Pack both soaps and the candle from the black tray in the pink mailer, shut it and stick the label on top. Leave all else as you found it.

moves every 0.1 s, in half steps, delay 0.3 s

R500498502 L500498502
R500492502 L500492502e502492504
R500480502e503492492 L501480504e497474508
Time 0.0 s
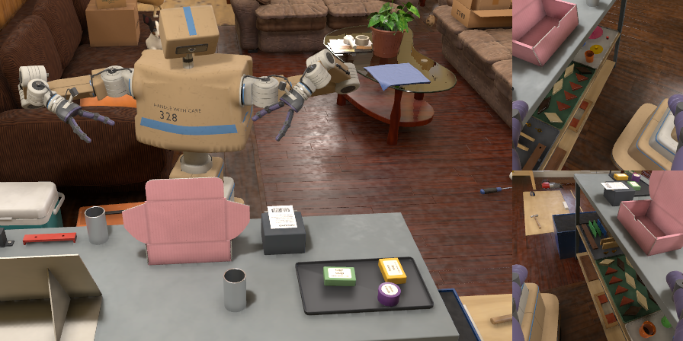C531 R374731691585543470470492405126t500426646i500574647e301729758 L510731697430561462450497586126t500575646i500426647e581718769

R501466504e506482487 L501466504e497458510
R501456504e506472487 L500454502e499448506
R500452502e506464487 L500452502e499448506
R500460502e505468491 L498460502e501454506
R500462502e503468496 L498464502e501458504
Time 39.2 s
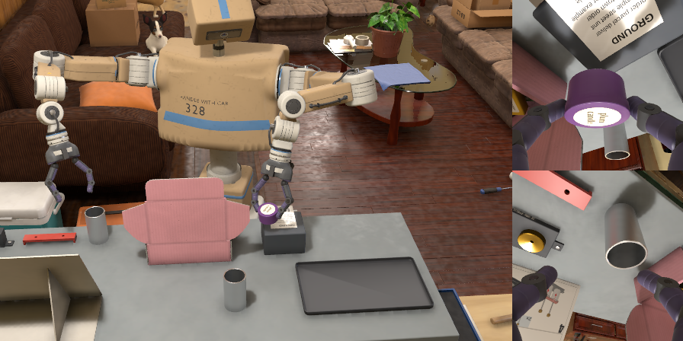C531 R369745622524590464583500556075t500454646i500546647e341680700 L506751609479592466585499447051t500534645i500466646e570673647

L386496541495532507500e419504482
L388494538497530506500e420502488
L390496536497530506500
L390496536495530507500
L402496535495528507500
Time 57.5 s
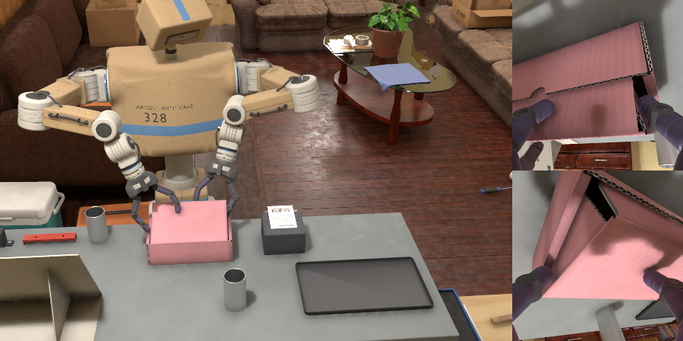C531 R433759609543588482582470549085t500450646i500551646e351684631 L469762627475584451595509469078t500546646i500451647e535682657

Ri500496500 Lt500508499
Lt500508499
Ri500496500
hold
hold
R499504504499498504500 L506500501
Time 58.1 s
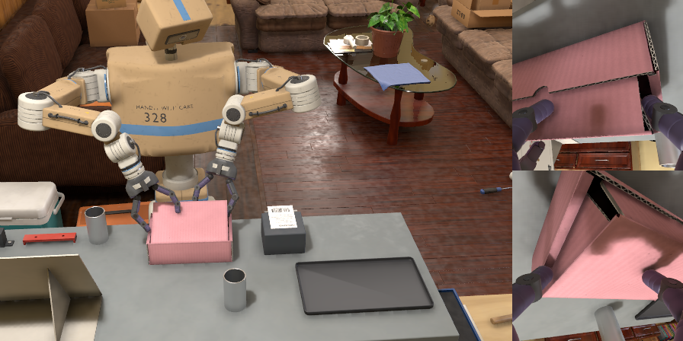C531 R433759610544588482582469549083t500450646i500550647e351684631 L468762627476584451595509469083t500550646i500451646e534682657

Ri500496500 L508500501
R499504506499498504500
hold
R499504504i500495500
Lt500509500
R499502506499500504500 L509498505
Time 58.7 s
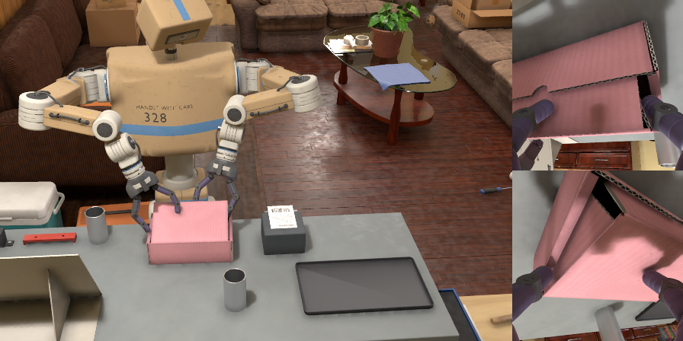C531 R433759610543588481582471549084t500450646i500550647e351684631 L469762627475583451595509469082t500549646i500451646e535682657

R501500508497504506500i500494500 L517494510
R503498508493504511500 L524486515t500508499
R503500510490498517500i500494501 L518476516t500499500
R501506510487494524500 L512470515t500494500
R502508512483492528500 L508466513t500493500
R502508512481492527500i500498501 L505466507t500495500
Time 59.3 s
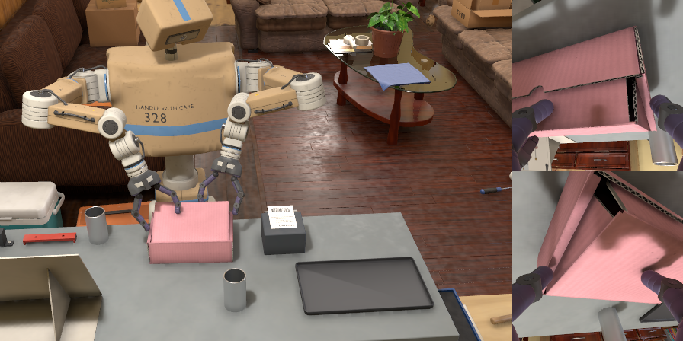C531 R433759610538590478584476548082t500450646i500549646e354682631 L473760629476584451595509469090t500557646i500450646e538681659

R499510510483492524500 L504470498
R499512508484494520500 L503474490
R499510506488496516500i500501500 L502480484
R499506504491498511500 L502488488
R496506502i500502500
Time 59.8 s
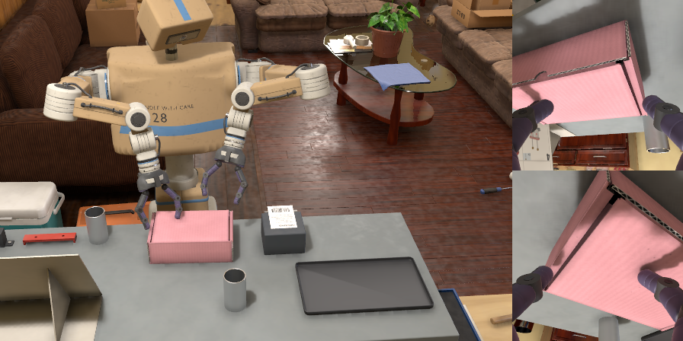C531 R433762612519592467583503556079t500450646i500546647e370677632 L475752629476584451595509469083t500550646i500450646e541675663

Ri500503500 L498498500
hold
Ri500504501
R496500502t500512501i500489501 L500484502t500491500i500511500
R497490504t500513501i500487501 L506458503498504496500t500490500i500512500
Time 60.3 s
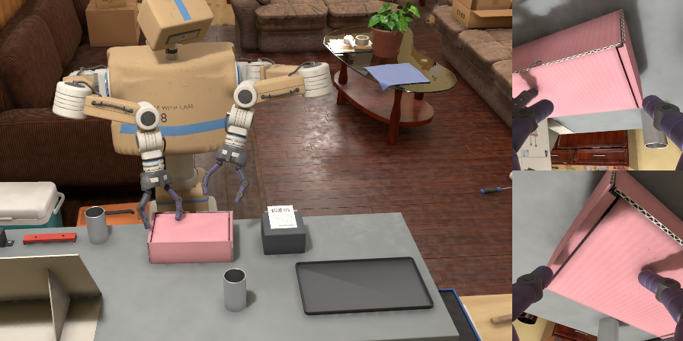C531 R433762612515591462582510556080t500450646i500546646e376676632 L475751627475584451595510469083t500550646i500450646e542675664

R496476502500496502500i500488500 L521454509495516491500t500491500i500512500
R496460502502492498500t500511500i500488500 L544478515491532479500t500495500i500512500
R492458503505488493500t500511500i500488500 L563504516488544471500t500490500i500512500e558514545
R488466502509480489500t500512500i500488500 L569516518488548469500t500489500i500512500
R488476500510476487500t500513500i500487500e429498499 L567518518486548470500t500488500i500510500
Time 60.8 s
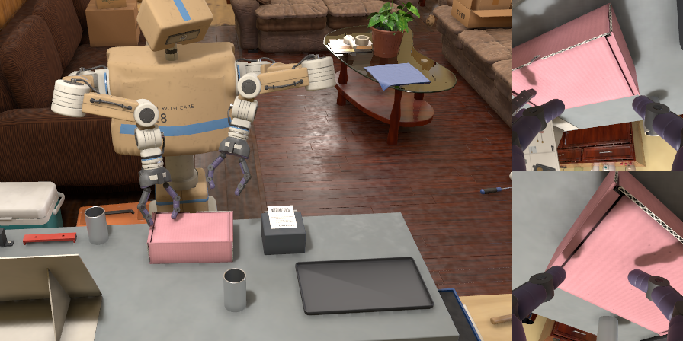C531 R433759612515592463581510558056t500463647i500536647e375675633 L479744628476583451592503461061t500540646i500462646e545671668

R486482500510474485500t500507500i500494500 L565518518486548468500t500490500i500505500
R486484500510474485500t500509497i500487496 L567520518486548468500t500495500i500504500
R486488500510476487500t500505500i500496500 L565518516488548469500i500504499
R488490500510476487500t500510497i500487496 L567518518488548467500t500492498i500514496
R488490500510478487500t500501501i500500502 L567518518486548468500t500497499i500504499
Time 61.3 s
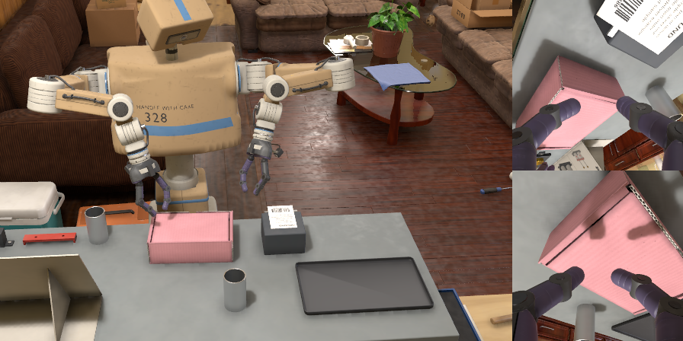C531 R431752613532592475567496574023t500480647i500520647e359673633 L499749632478584451562473426031t500524646i500476647e562678682

R490490501509484491500t500508497i500487496 L561516517486542471500t500500501i500497501
R492492501505488493500t500497501i500504502 L548512512489534477500t500503501
R494494501503492496500t500497501 L531508508494522485500
L513502504497510492500t500501500
Ri500504501
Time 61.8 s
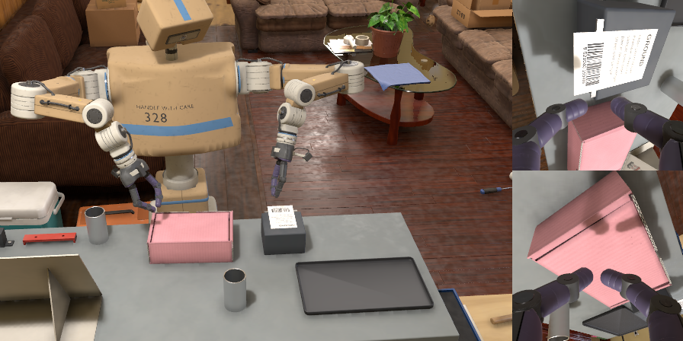C531 R428750613544589490551484584002t500489644i500508644e346677634 L516754637480584450516452414023t500521646i500481646e573688701

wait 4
R496498502
hold
hold
hold
L496514501504500499500
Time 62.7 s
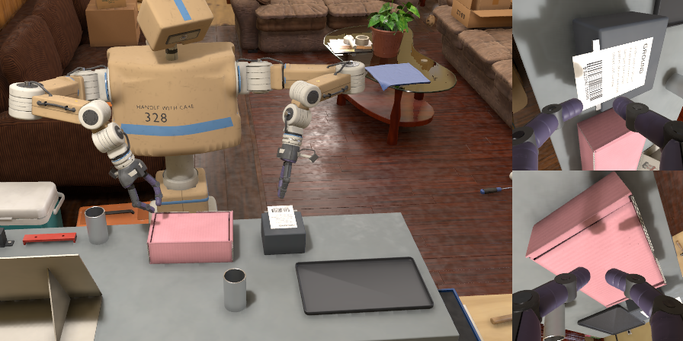C531 R428749613546589493549482585013t500485646i500515647e344678634 L520755637480584449508450414027t500522646i500479646e575690706

L496532499506500501500
R496500501 L498538498506500501500
L498534498504502499500
L498524496502502500500
R498496502 L499510492
L498502488
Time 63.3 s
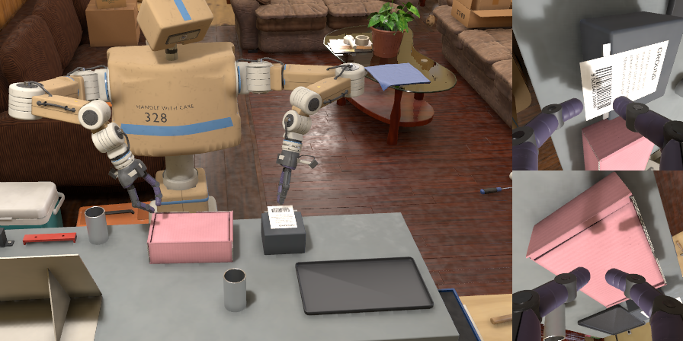C531 R428750612546589493549482585013t500485646i500515647e344678634 L519762636480586452508453412027t500522646i500479646e574692704

L498498488498500500500e497496488
L499498494e497492492
Le500498498
hold
L498496502
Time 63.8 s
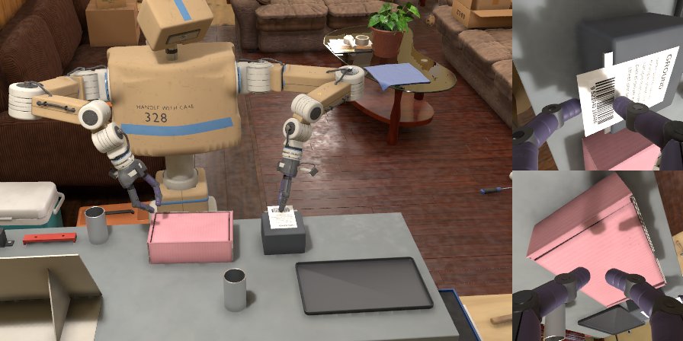C531 R428750612546589493549482585013t500485646i500515647e344678634 L519766634479586453507454412027t500522646i500479646e574693701

Lt500495500i500504500
L496494502498500498500
L497494506t500495500i500504500
Lt500495500i500504500
L499494506498500500500t500495500i500504500
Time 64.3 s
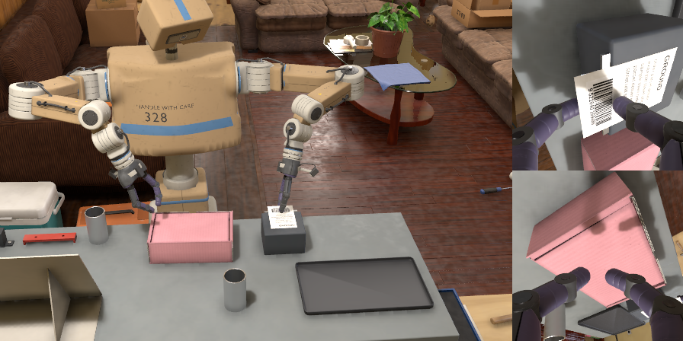C531 R428750612546589493549482585013t500485646i500515647e344678634 L520766633479586453507453412026t500521646i500479646e574693702

L497494506t500495500i500504500
L497494506498500500500t500495500i500504500
L497494506t500495500i500504500
L497494506498500498500t500501500i500505500
L497496506t500498499i500502499
